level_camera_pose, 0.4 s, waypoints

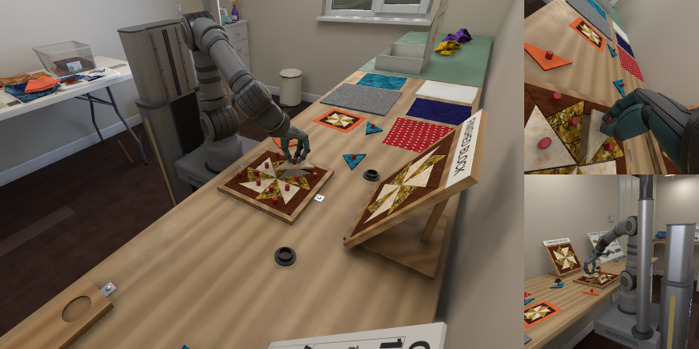R 66 404 598, 0 100 -1, 93 0 36, 5, tips 13 30 104, 18 46 105, 3 49 105. Base. Camera 462, -3 60 80, 100 5 0
R516601400500600499593500536005t500500500i500500500m500500500 B500500500

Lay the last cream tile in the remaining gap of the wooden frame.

R515606401498600508590499543000t500503499i500498499m501498499
